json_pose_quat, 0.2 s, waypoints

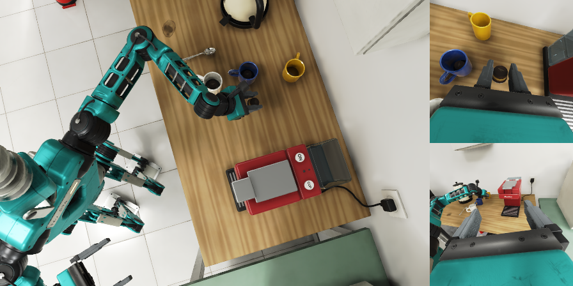R 332 -24 323, 47 88 -11, 89 -46 5, 94. L 443 551 120, 54 55 -64, 72 -70 0, 35. Camera 461 246 1127, -7 12 -99, 88 47 0
{"right": {"position": [0.332, -0.024, 0.323], "rotation": [0.330, -0.628, -0.399, -0.581], "gripper": 0.094}, "left": {"position": [0.443, 0.551, 0.120], "rotation": [0.165, -0.834, -0.353, -0.391], "gripper": 0.035}}

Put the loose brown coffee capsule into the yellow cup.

{"left": {"position": [0.458, 0.601, 0.126], "rotation": [0.172, -0.825, -0.354, -0.406], "gripper": 0.000}}
